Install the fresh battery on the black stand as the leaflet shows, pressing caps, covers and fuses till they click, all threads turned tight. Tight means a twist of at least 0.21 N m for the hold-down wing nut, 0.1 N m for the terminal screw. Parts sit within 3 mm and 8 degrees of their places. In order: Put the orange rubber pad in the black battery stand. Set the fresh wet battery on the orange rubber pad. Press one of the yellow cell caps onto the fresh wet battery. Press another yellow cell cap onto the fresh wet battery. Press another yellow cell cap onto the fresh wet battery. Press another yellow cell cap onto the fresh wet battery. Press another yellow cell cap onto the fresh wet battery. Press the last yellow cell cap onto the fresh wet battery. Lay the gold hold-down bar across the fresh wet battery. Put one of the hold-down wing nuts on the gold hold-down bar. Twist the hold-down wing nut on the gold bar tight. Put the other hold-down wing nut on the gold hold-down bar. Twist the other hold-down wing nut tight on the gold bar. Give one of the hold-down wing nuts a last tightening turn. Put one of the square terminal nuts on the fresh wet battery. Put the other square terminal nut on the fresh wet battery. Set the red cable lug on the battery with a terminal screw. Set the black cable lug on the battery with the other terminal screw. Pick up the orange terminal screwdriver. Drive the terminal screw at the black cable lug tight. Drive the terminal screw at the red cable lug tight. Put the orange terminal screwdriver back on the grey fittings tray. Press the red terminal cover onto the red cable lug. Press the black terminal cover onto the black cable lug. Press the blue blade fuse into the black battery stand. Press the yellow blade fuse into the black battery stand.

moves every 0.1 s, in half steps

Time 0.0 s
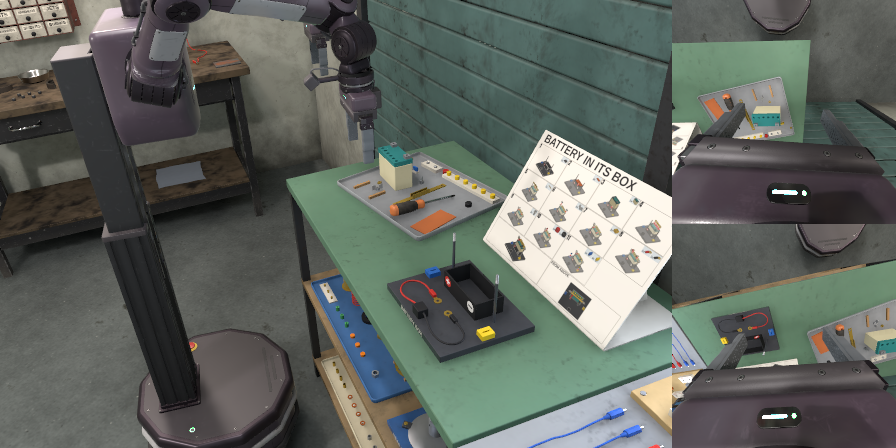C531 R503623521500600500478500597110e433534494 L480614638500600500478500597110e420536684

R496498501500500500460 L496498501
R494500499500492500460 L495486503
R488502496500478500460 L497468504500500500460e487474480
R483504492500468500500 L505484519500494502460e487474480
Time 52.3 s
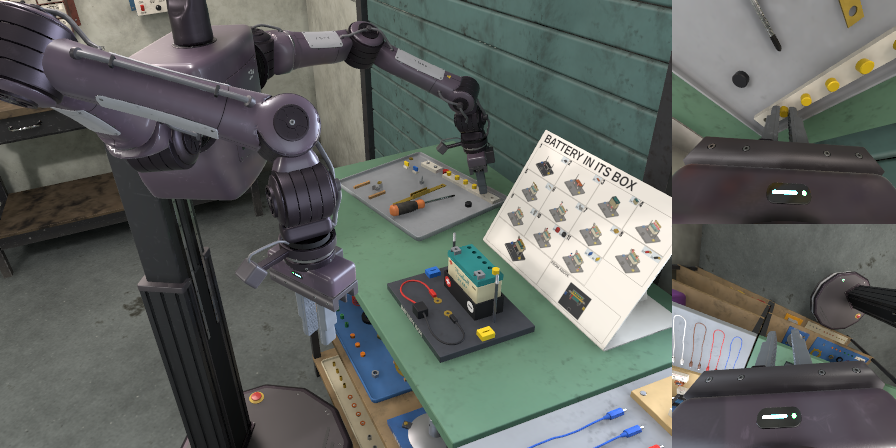C531 R484633396500600500425500566020e413535404 L588699603520598496519500598012e508593611

hold
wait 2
L496476499
L497452495
L491434475500506500500
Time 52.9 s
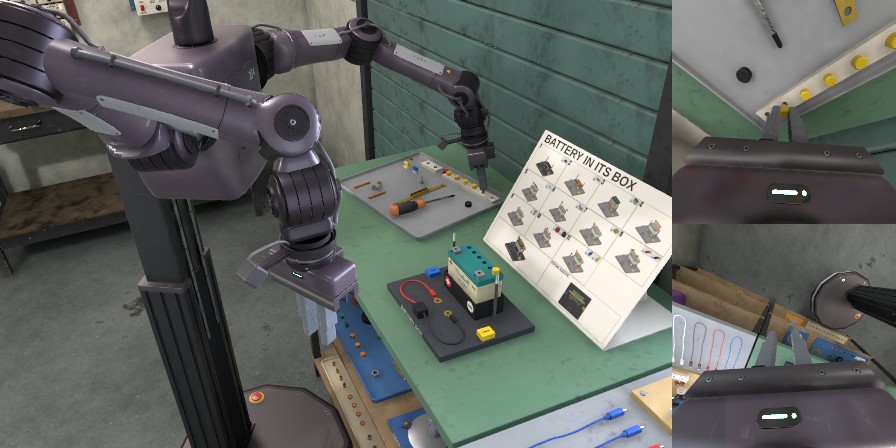C531 R484633396500600500425500566020e413535403 L588694602520598496519500598012e507591613

L485430447500514500500
L481444421500520500500
L479462404500524500500e508476487
L478472396500526500500
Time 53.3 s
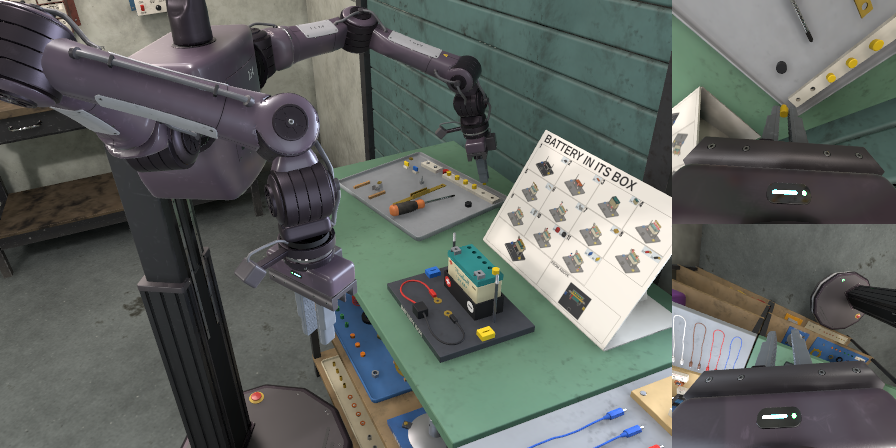C531 R483633396500600500425500566020e413535403 L585683589520598494530500595012e506584615

L478474396500526500500
L476474396500526500500
L474472397500526502500
L474472397498526502500e524484457
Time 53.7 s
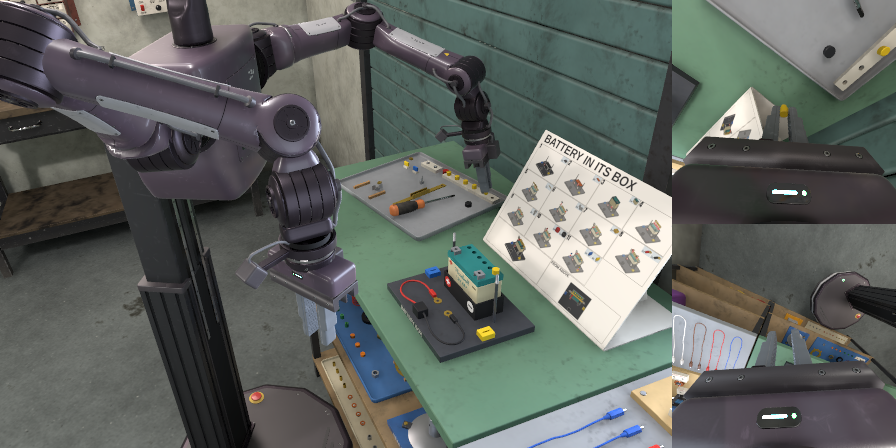C531 R484633396500600500425500566020e413535403 L580677566519598490548499587012e509581610

L476474398498526500500
L478474398500526500500
L476474398500526500500
L476474398500526500500
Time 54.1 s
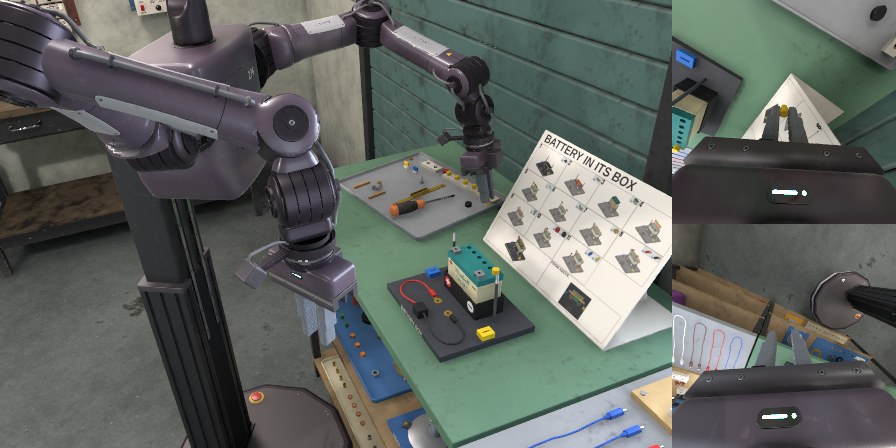C531 R483633396500600500425500566020e413535403 L575671541516598486567500575012e514578600

L476472398498526500500e521486438
L476472400498526500500e520482432
L476472402500526500500
L476474400500526500500
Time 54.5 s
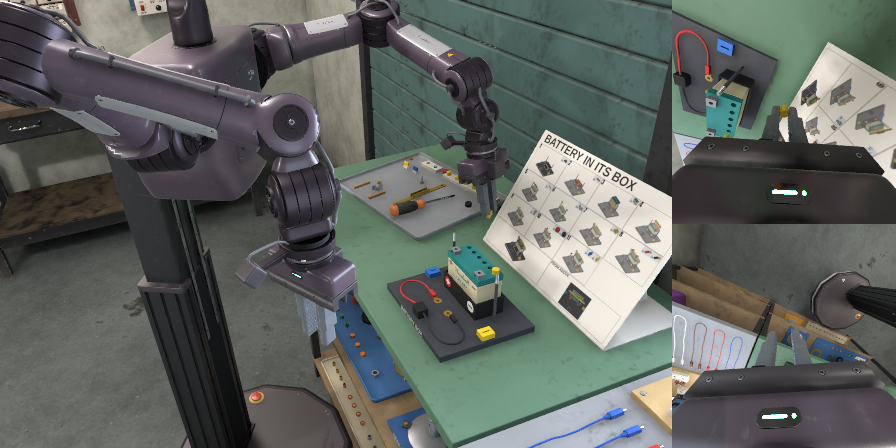C531 R483633395500600500425500566020e413535404 L570665518512598483580500560012e518575586

L476480398500526500500
L476484398498526500500
L476490400500526500500e502498411
L479496408500524500500e497498409
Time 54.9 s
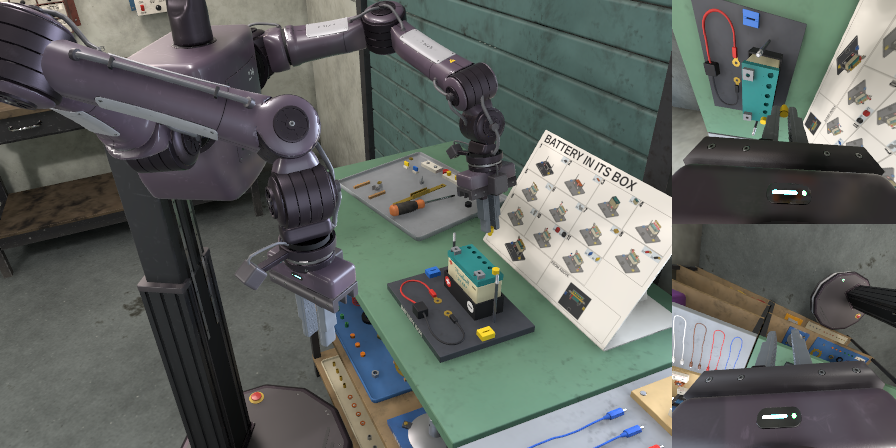C531 R483633395500600501425500566020e413535403 L565662495508598481590500543012e520574569

L481504421498520498500
L486520454498512498500
L494528485500506500500
L498520502
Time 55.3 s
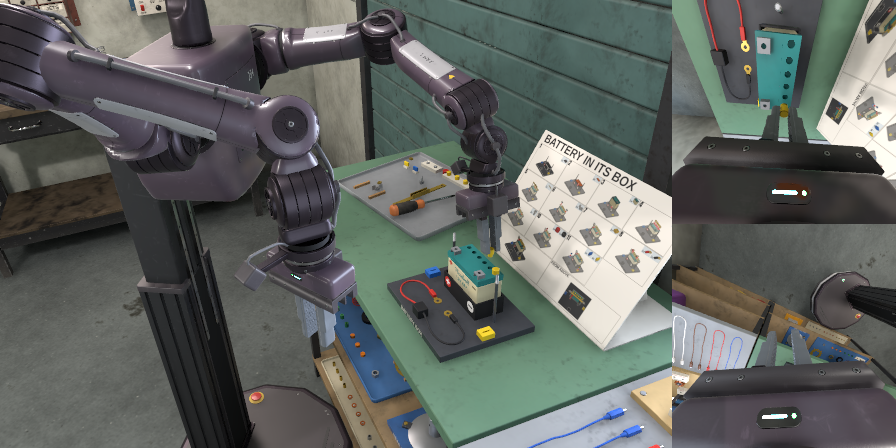C531 R483633395500600501425500566020e413535404 L563666483507598481594500533012e519577558

L497506504
hold
hold
hold
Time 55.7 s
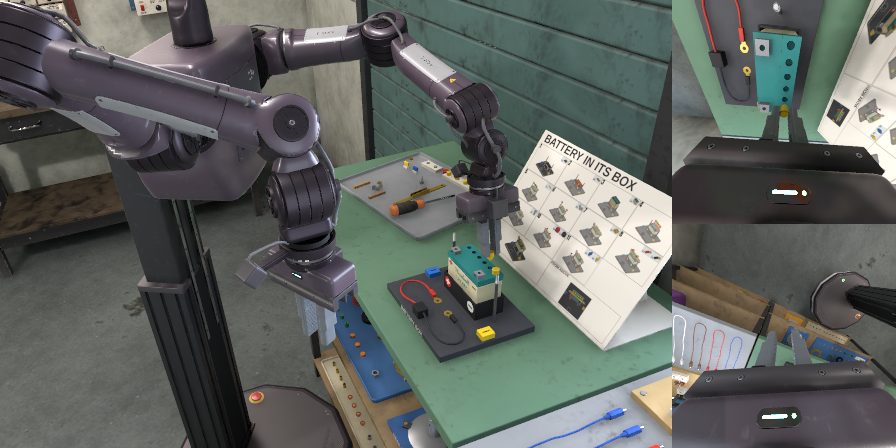C531 R483633395500600500425500566020e413535404 L563667483507598481595500533012e519577557

hold
L499498506
L499498508
L499498506
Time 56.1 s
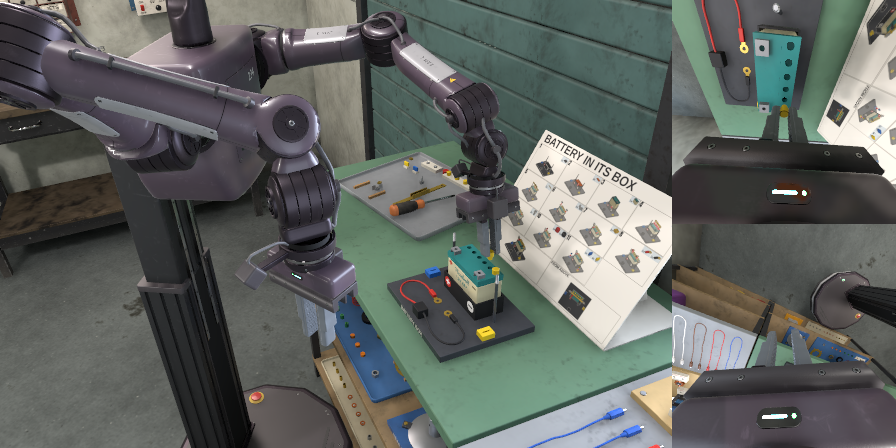C531 R483633395500600501425500566020e413535404 L563667483507598481594500533012e519577558

hold
hold
hold
L498514502
L498528502
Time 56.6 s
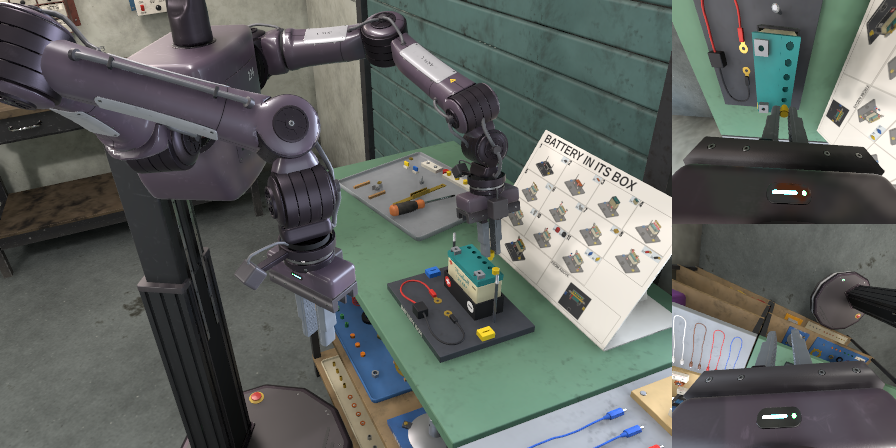C531 R483633395500600501425500566020e413535404 L563668483507598481594500533012e519578557

L498530502
L498522502
L497520504
L497520504
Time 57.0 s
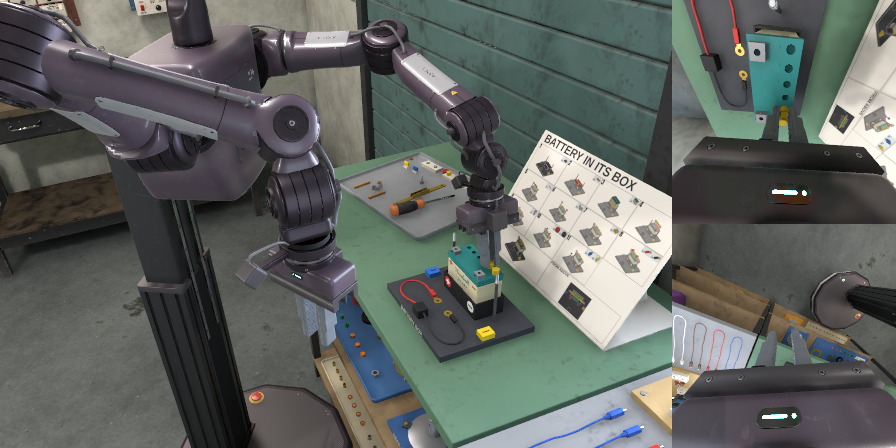C531 R483633395500600501425500566020e413535404 L563674483507598480594500533012e519581556

L497520504
L497528504
hold
hold
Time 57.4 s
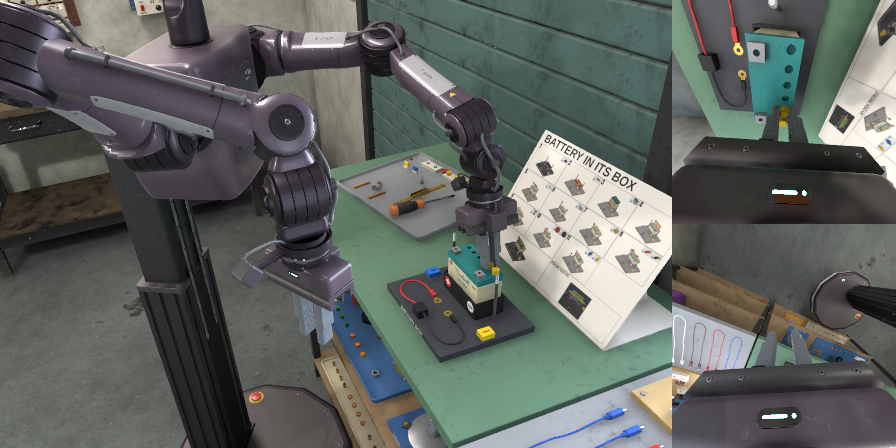C531 R483633396500600500425500566020e413535403 L563674483508598480594499533012e519582556

hold
hold
L497520506
L497512506
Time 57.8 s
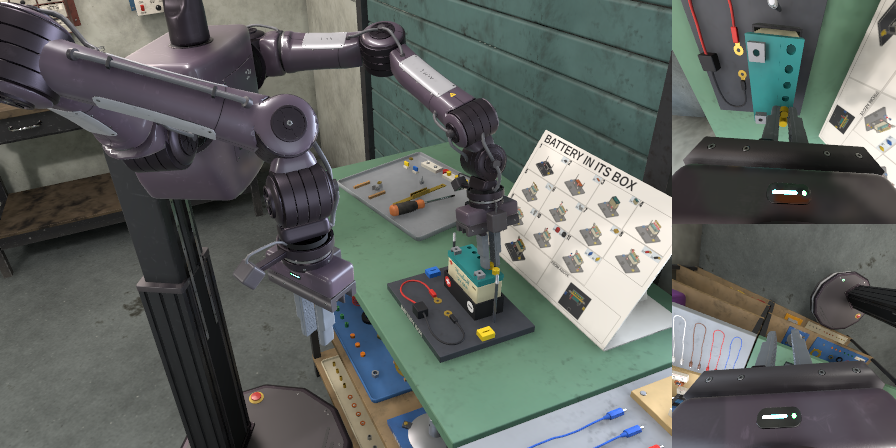C531 R483633396500600501425500566020e413535403 L563674483507598480594500533012e519582556

L497504506
L497496506
hold
hold
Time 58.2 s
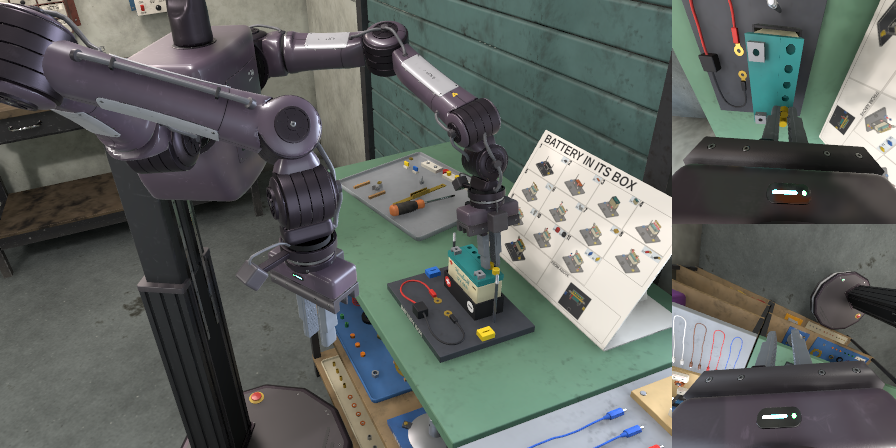C531 R484633395500600501425499566020e413535404 L563674483506598480595500533011e519582556

L495494503
hold
L497496504
hold
L497498504500500500511
hold
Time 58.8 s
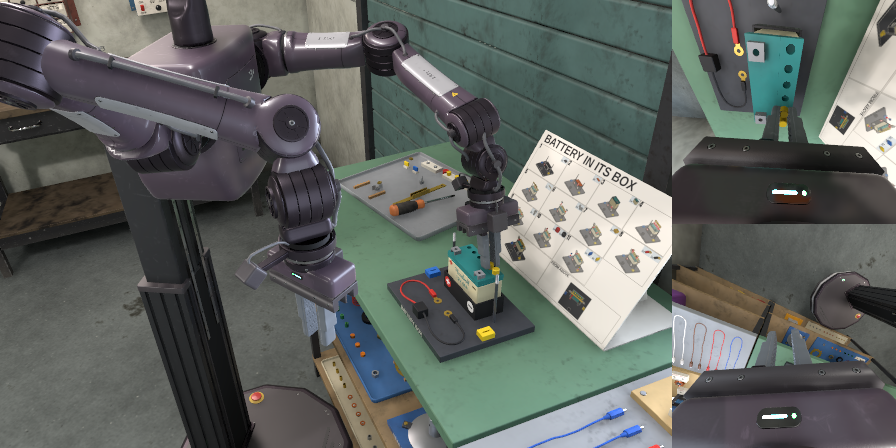C531 R483633395500600501425500566020e412535404 L563674483507598480595500533011e519582556

hold
hold
hold
hold
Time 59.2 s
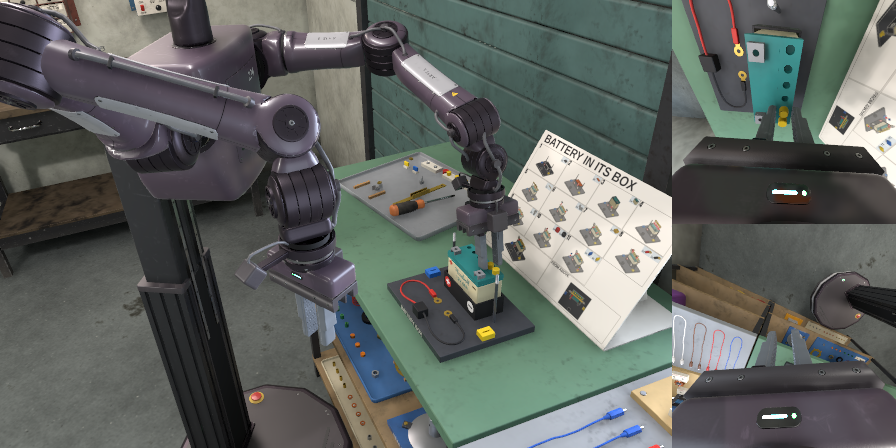C531 R483633395500600501425500566020e413535404 L563674483507598481595500533022e519582556

hold
hold
L497478504
L498458512500498500505e501472508
L504454543498490500500
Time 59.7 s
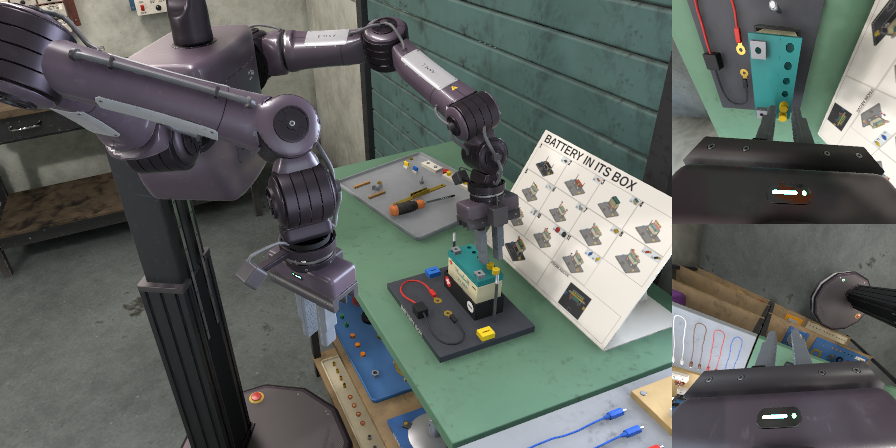C531 R484633395500600501425499566020e413535404 L563670484507598481594500533022e519579558

L507464576500484500500
L513482597500478500500
L515498605500476500500
L515512607500476500500e495504578
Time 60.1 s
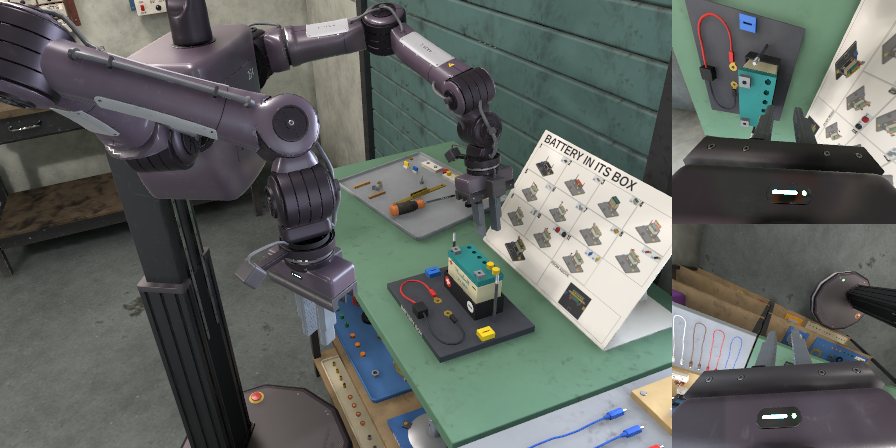C531 R483633396500600501425500566020e413535403 L566665503510598482588500547027e520576576

L515516605500476500500e489500575
L514518603500476500500
L514520603500476500500
L513522605500476500500
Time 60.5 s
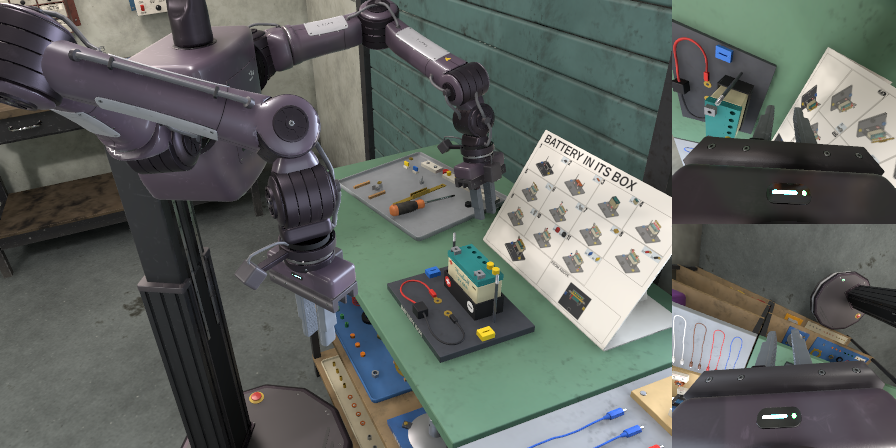C531 R483633395500600501425500566020e412535404 L570669525514598484578500563027e517577592

L513524607500476500500
L515524605500476500500e478506553
L515522605500476500500
L514522603500476500500
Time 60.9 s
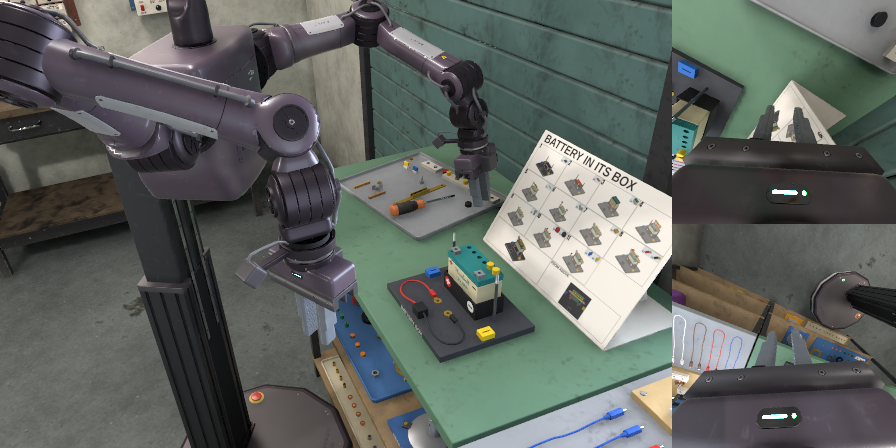C531 R483633396500600501425500566020e413535404 L573675548516598486565500576027e511579605

L514522603500476500500
L514522603500476500500
L513522605500476500500
L514522603500476500500e484508526
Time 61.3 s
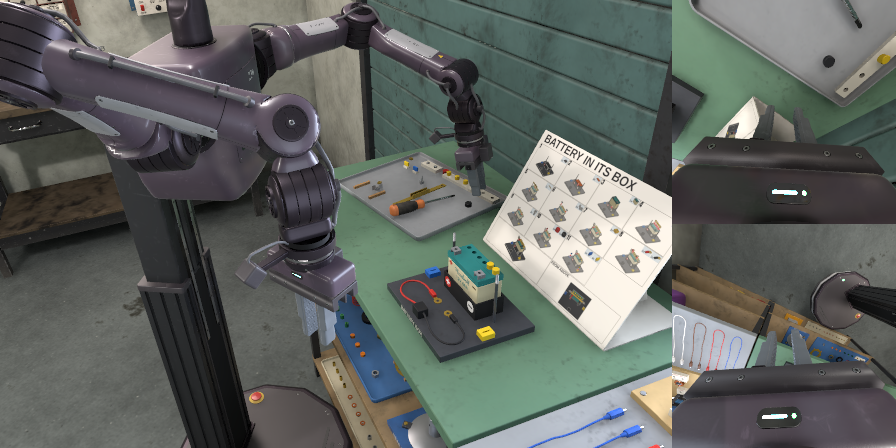C531 R483633396500600501425500566020e413535404 L577680571518598489550500587027e506583615

L514522603500476500500e487508520
L516522603500476500500e490512515
L513524605502476500500e493514509
L514522601502476498500e495510505
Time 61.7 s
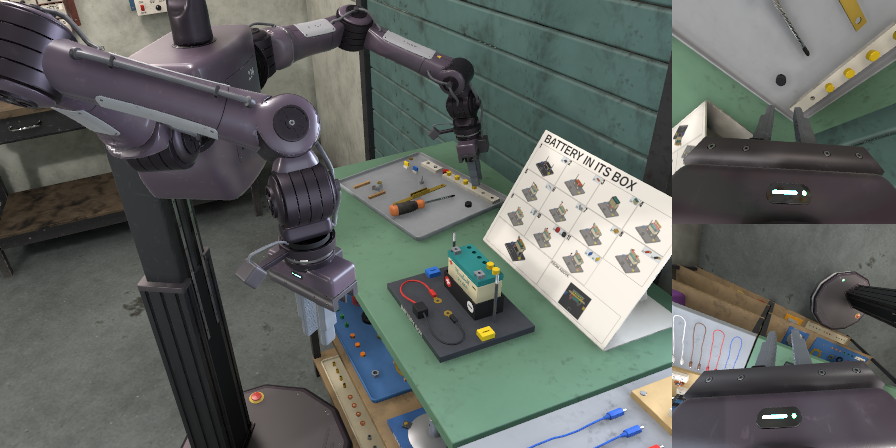C531 R483633396500600500425500566020e413535403 L580685593519598493533500594027e502585619

L513520595500476498500
L507518576500482500500
L505514551500488500500
L503508523
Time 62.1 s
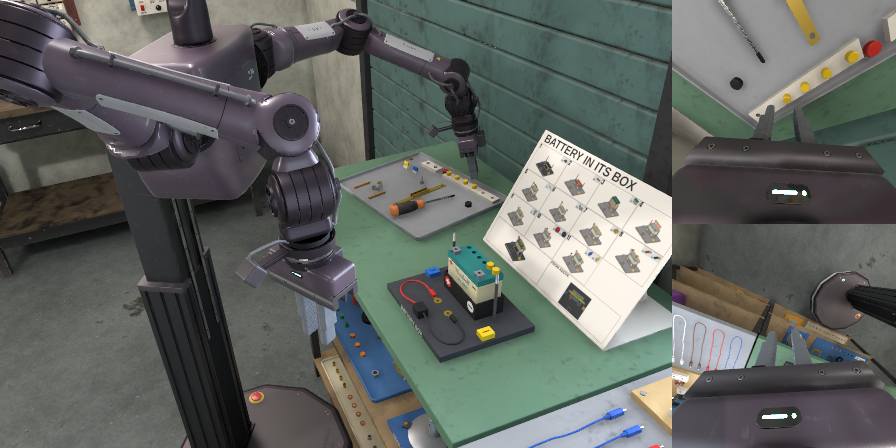C531 R483633396500600500425500566020e413535403 L583690610520598496520500598027e501587620

hold
L498496498
hold
hold
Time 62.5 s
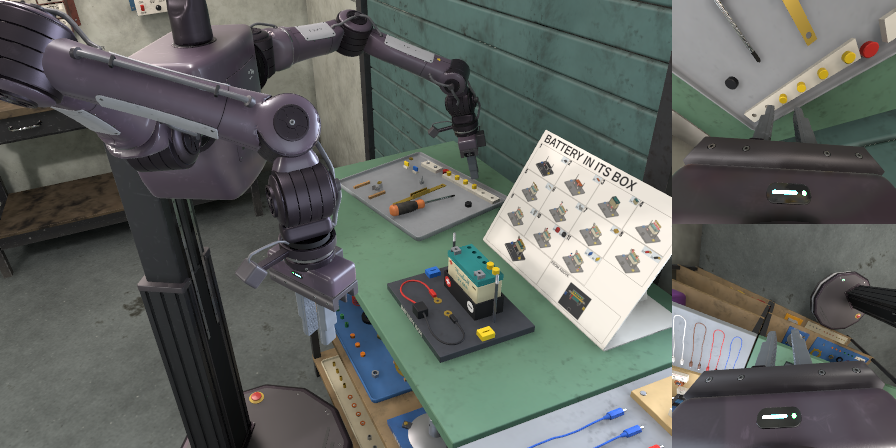C531 R483633396500600500425500566020e413535403 L583690611520598496519500598027e502588620

hold
hold
L496498497
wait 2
L498498500
hold
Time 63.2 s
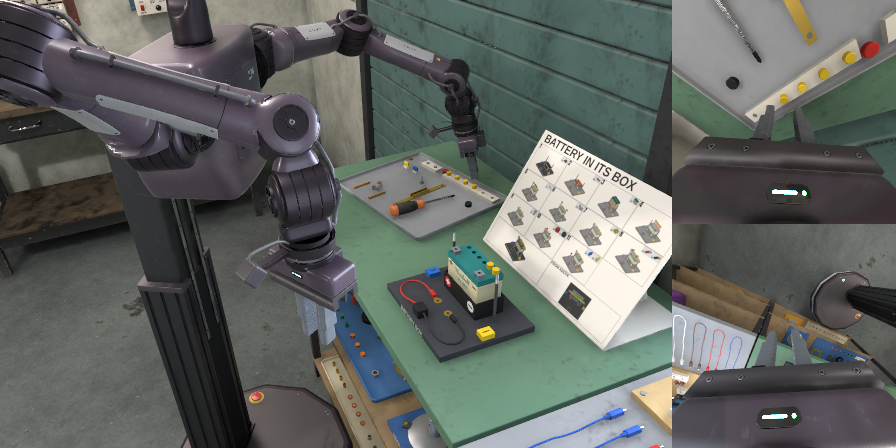C531 R483633396500600500425500566020e413535403 L583690611521598496519500598027e501587620

L498510500
L498526500
L498536498
L498538500
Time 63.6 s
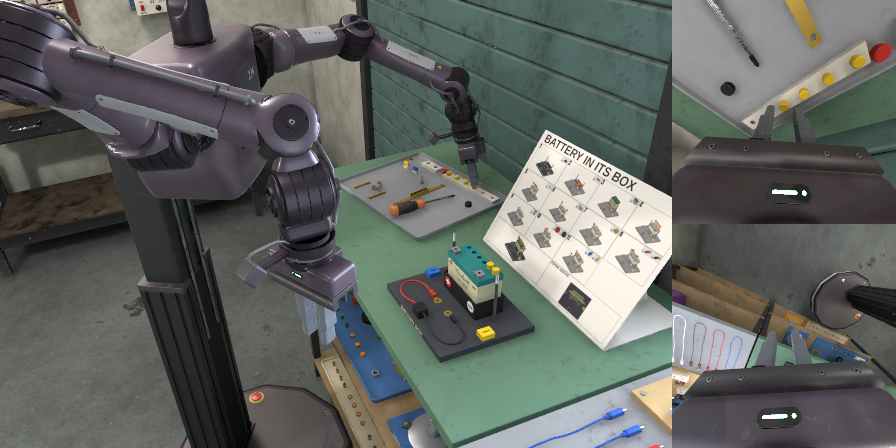C531 R483633396500600500425500566020e413535403 L583696610520598496519500598027e503590618

L498528500
hold
hold
L496496501500500500473
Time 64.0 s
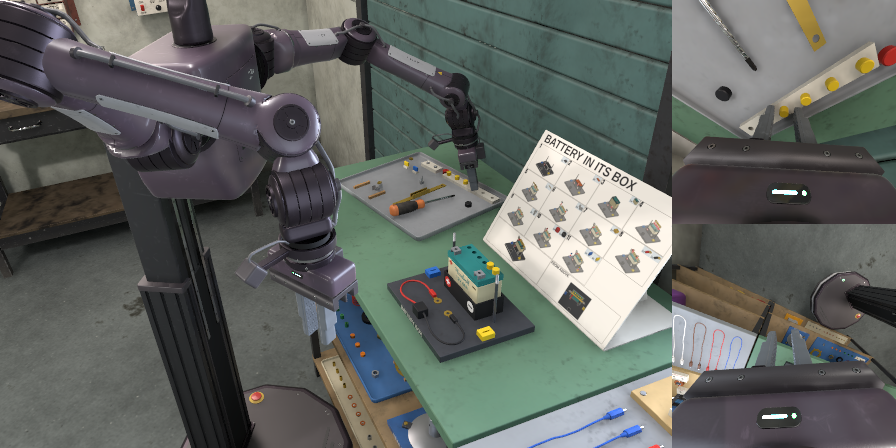C531 R483633396500600500425500566020e413535403 L583699610520598496519500598027e503592617

hold
hold
hold
hold
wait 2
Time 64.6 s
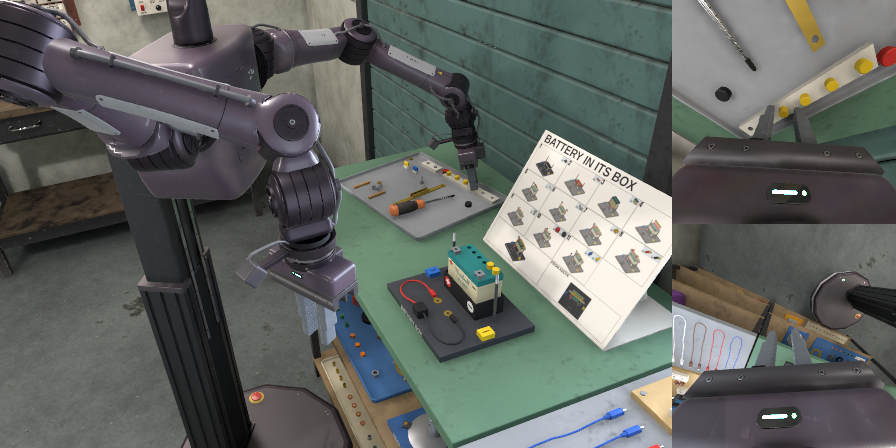C531 R484633396500600500425500566020e413535403 L583699611520598496520500598022e503592617

hold
hold
hold
hold
hold
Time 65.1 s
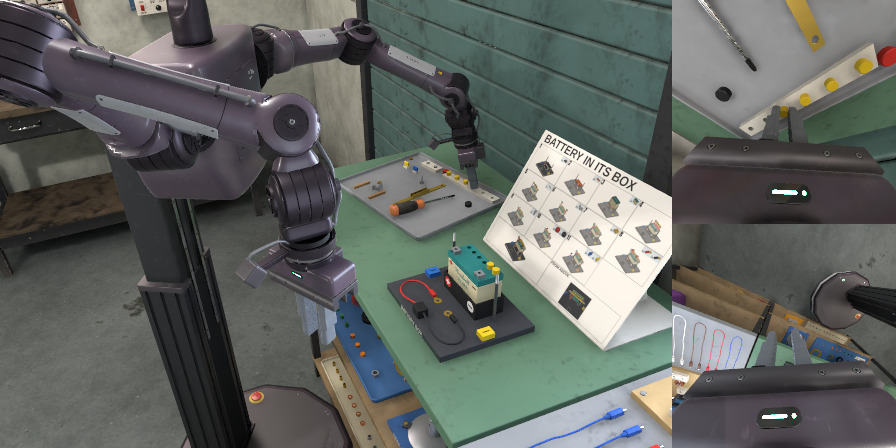C531 R484633396500600500425500566020e413535403 L583699611520598496520500598012e503592617

L498476498
L497452493
L492434473500506500500
L486430443500514500500
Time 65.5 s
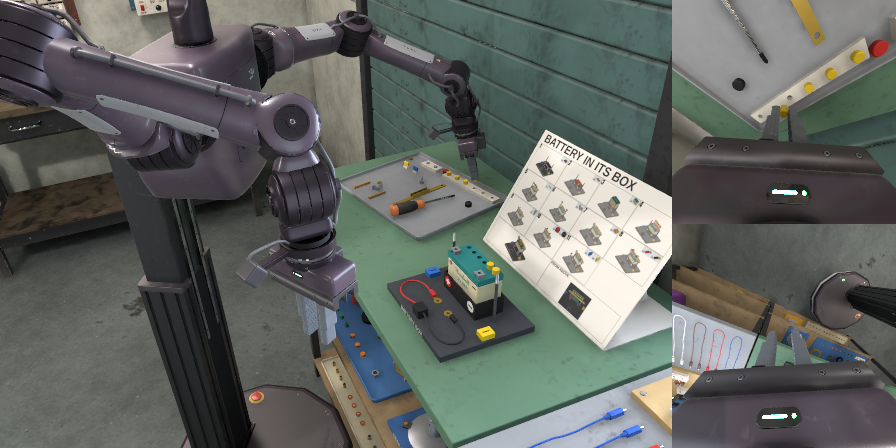C531 R484633396500600500425500566020e413535403 L582688606520598495523500597012e501588620

L484442417500520500500e502470500
L482462402500524500500e512476490
L481474394500526500500e517484482
L479476394500526502500e521488479
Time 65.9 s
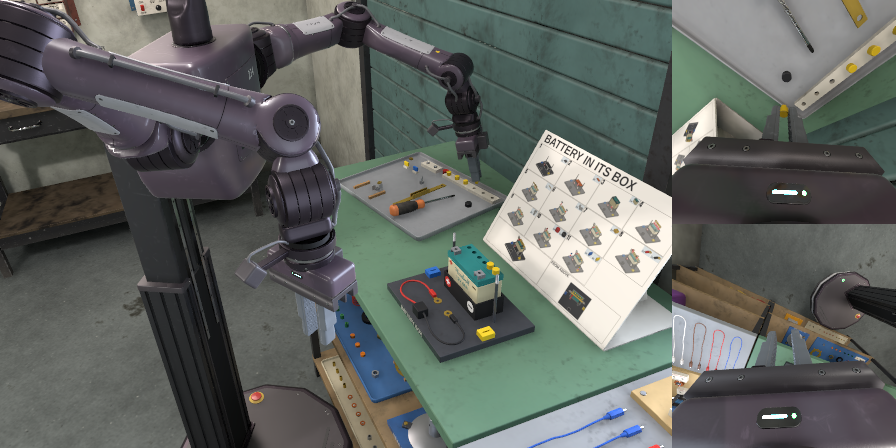C531 R483633396500600500425500566020e413535403 L579680585519598492540500592012e502582620

L479474392500526502500e524490471
L479472394500526500500e525490467
L478472396500526500500e525486465
L478474396500526500500e528490460
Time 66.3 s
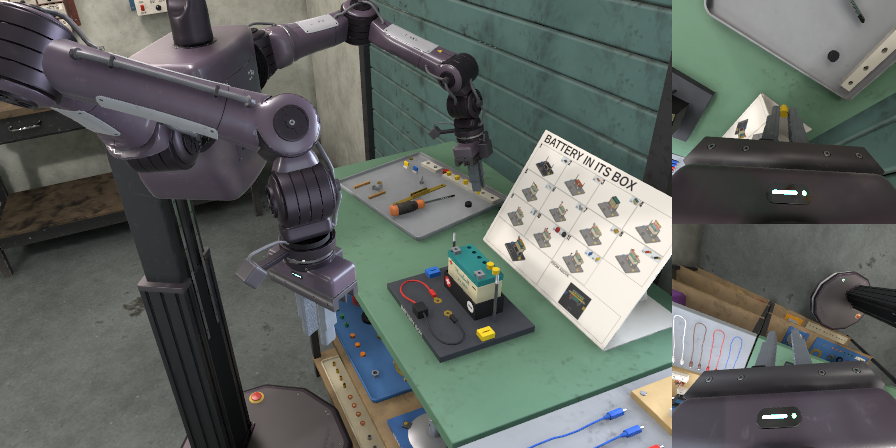C531 R483633396500600500425500566020e413535404 L574675561517598488557500582012e507580613

L478474396500526500500e529488454
L481474394498526500500e530490448
L480474396498526500500e528488443
L478474396500526500500
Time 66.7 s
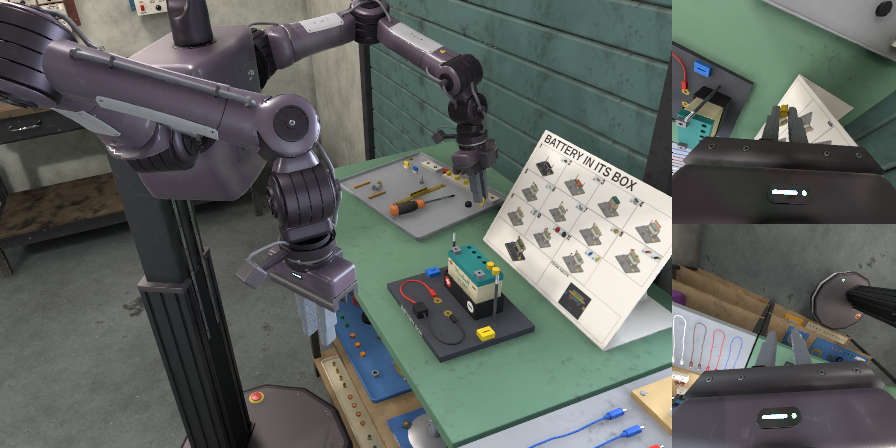C531 R484633396500600500425500566020e413535404 L570669538515598485573500569012e513577603

L478472396500526500500
L478472396500526500500
L478476398500526500500
L478478396498526500500e517488420
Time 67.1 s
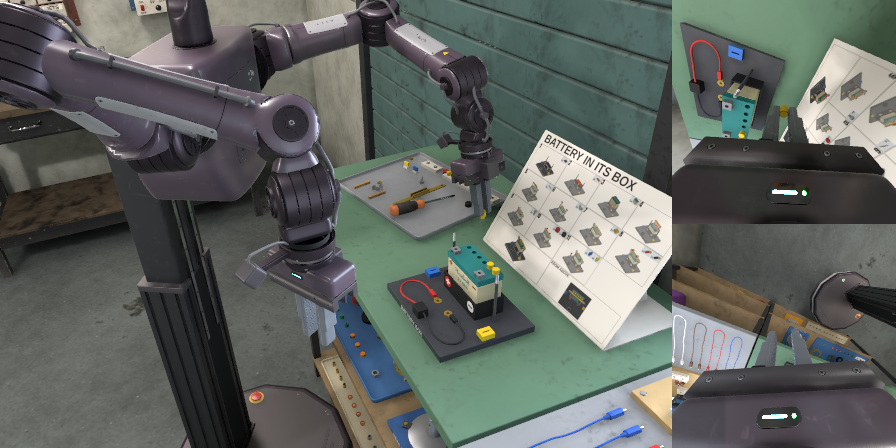C531 R483633395500600500425500566020e413535404 L566664515511598483585500553012e518575588

L478484396498526500500
L478490396500526500500
L479496404500524500500
L483504419498520500500
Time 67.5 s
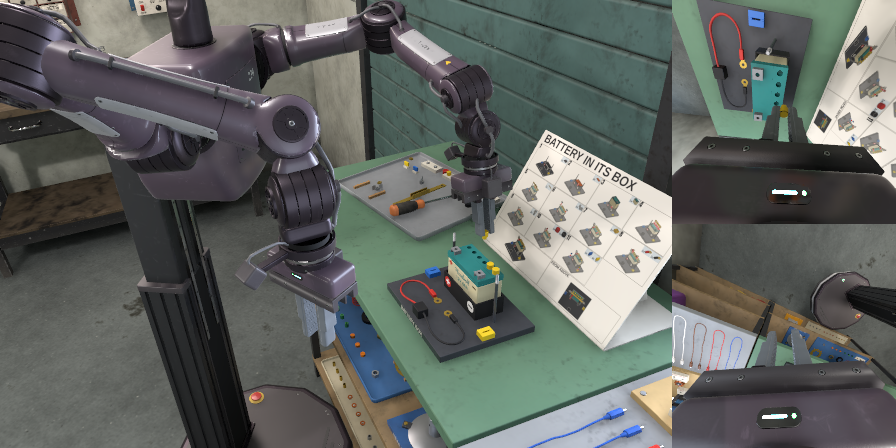C531 R483633395500600501425499566020e413535404 L562662492507598481593500536012e520574570

L489518452498512500500
L494528483
L498522500
hold
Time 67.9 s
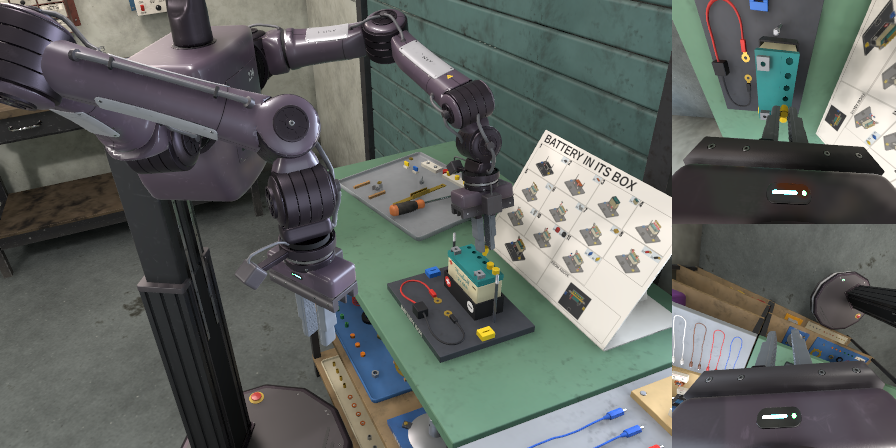C531 R483633396500600500425500566020e413535404 L561667487507598480594500533012e520577563

hold
hold
hold
hold
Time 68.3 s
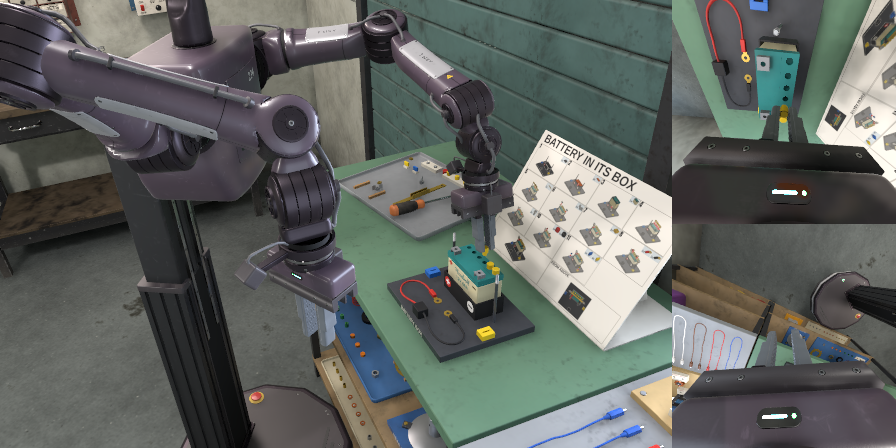C531 R483633395500600501425500566020e412535404 L561667487507598480594500533012e520577563

L499498506
hold
hold
hold
hold
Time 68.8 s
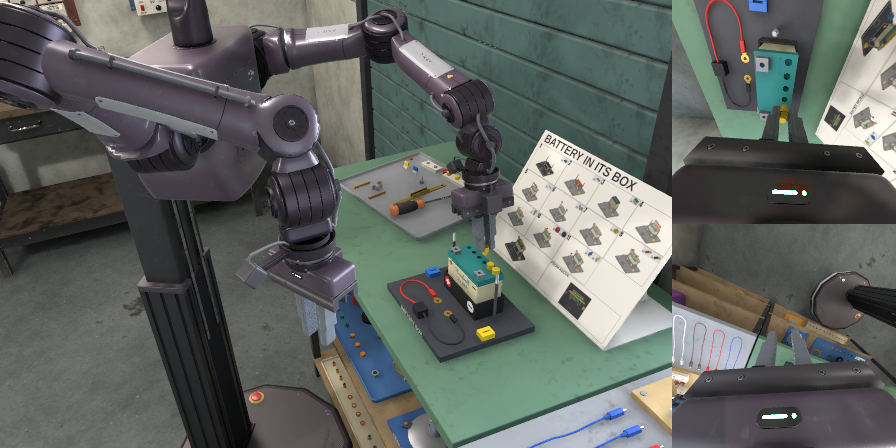C531 R483633395500600501425500566020e413535404 L561667488507598480594500533012e520577564

L497514504500502500500
L497528504e500512488
L497528504
L497522504
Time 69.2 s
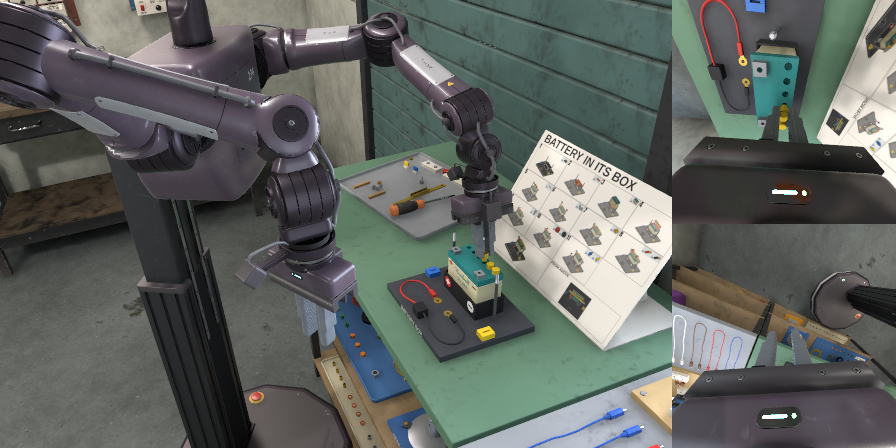C531 R483633395500600501425500566020e413535404 L561671488506598480595500532012e520579563

L497520504
L497522504
L497522504
L495530503502500500500
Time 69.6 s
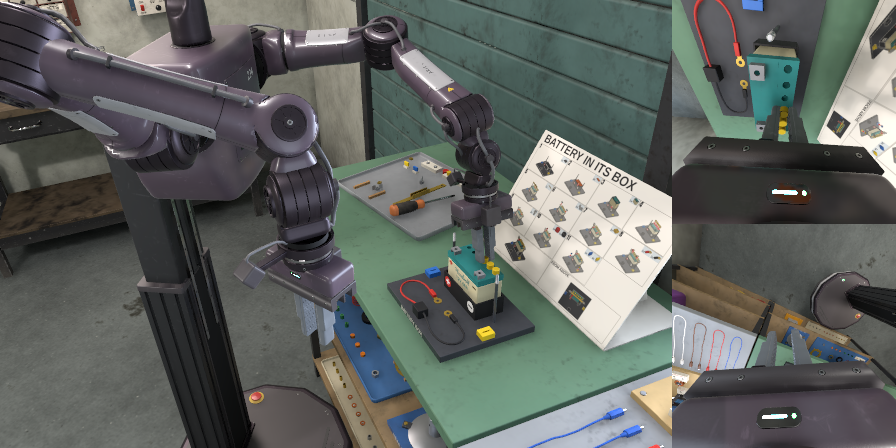C531 R483633396500600501425500566020e413535403 L562674488507598479595500532012e520581562

L497530506
L497530506
hold
hold
L497520506
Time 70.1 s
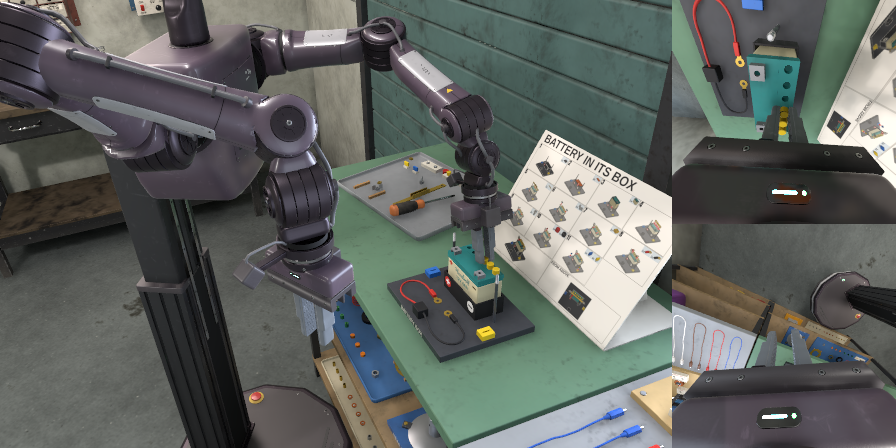C531 R483633396500600501425500566020e413535403 L562674488507598479595500532012e520581562

L497512506
L497504506
L497496506
hold
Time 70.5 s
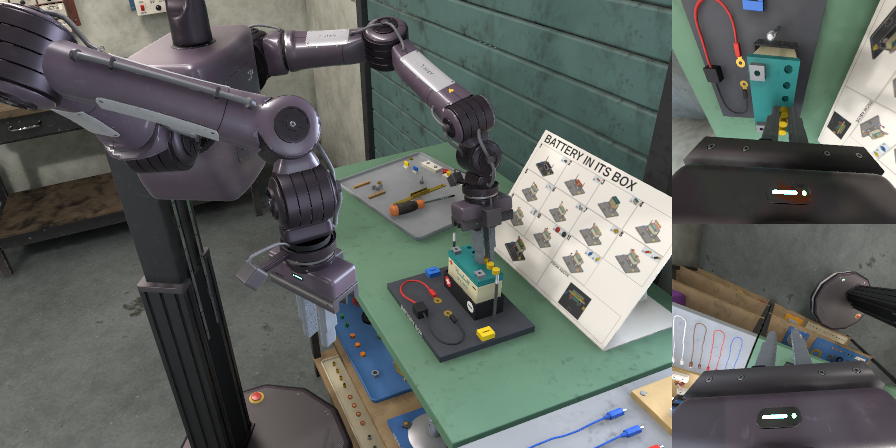C531 R484633395500600501425499566020e413535403 L562674488506598480595500532012e520581562

hold
hold
L497498506500500500510
hold
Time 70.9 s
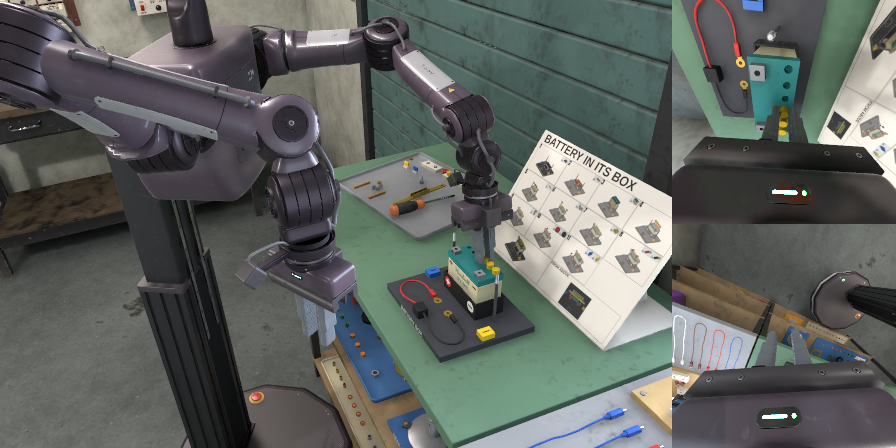C531 R483633395500600501425500566020e412535404 L562674488507598480595500532012e520581562

hold
hold
hold
hold
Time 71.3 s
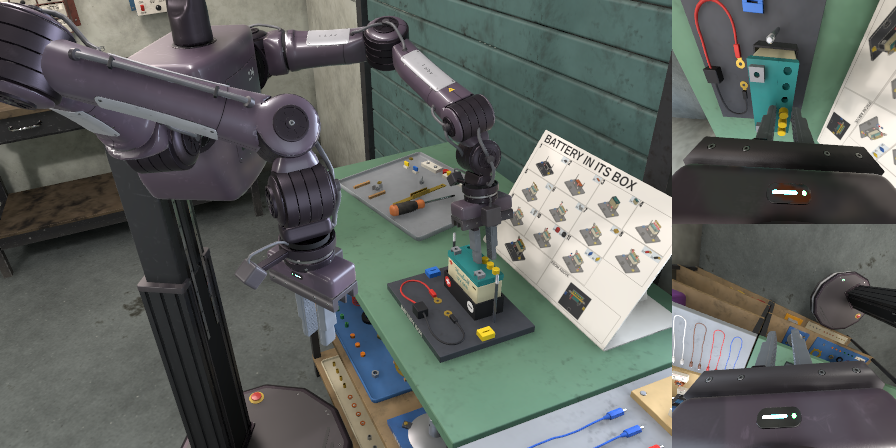C531 R483633395500600501425500566020e413535404 L562674488506598480595500532022e520581563

hold
hold
hold
L497478504
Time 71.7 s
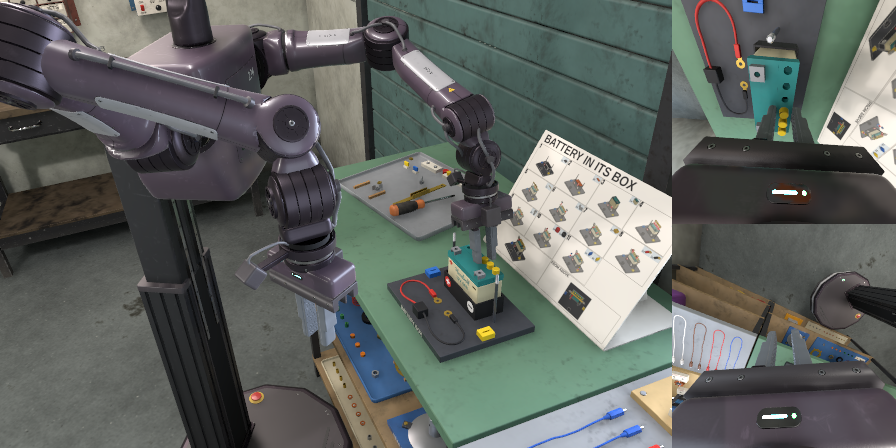C531 R483633395500600501425499566020e413535404 L561674488506598480595500532022e520581562

L498456512500498500505
L504454543500490500500e501472536
L507464576500482500500e499474561
L510482598500478500500
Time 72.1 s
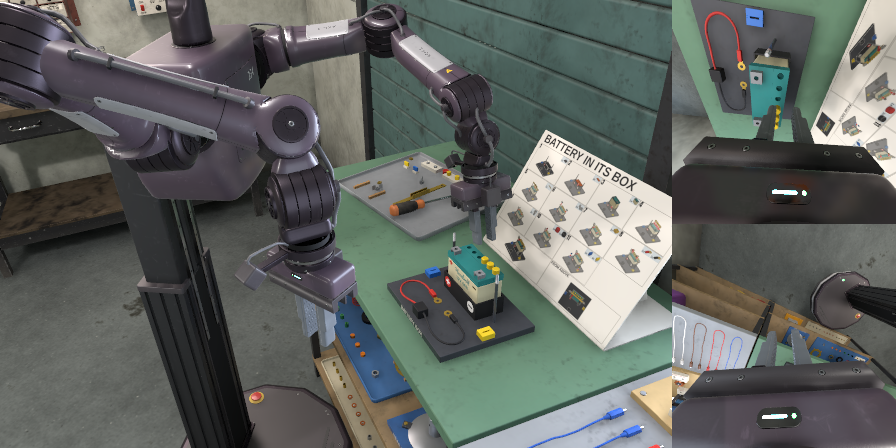C531 R483633395500600501425499566020e413535404 L563666496508598481592500539022e520575571

L513500609500476500500
L513510609500476500500
L511516607500476500500
L511518605500476500500e482506568
